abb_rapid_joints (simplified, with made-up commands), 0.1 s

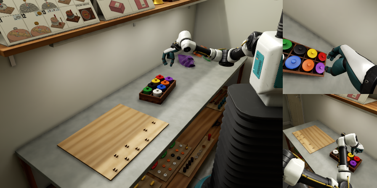R joints 13 54 113 29 -91 50, 461 -486 192, 0 0 -100, 80 -60 0, 28, tips 15 26 125, 23 68 125, 6 68 125, -10 40 66, -22 39 60. Torso joints 350. Base. Camera 513 988 792, 8 -86 -50, -100 -9 -1
MoveAbsJ [12.7,54.0,112.8,29.4,-90.7,50.2], v10, fine, tool0;
g_MoveTo 27.6;
Set_thumb [14.7,25.8,124.7];
Set_index [23.3,68.4,125.0];
Set_middle [6.0,68.4,125.3];
Set_ring [-10.0,39.9,66.1];
Set_little [-21.6,38.6,59.8];
Set_torso [349.6];
Set_base [0.0,0.0,0.0];

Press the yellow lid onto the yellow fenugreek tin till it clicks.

Stop;
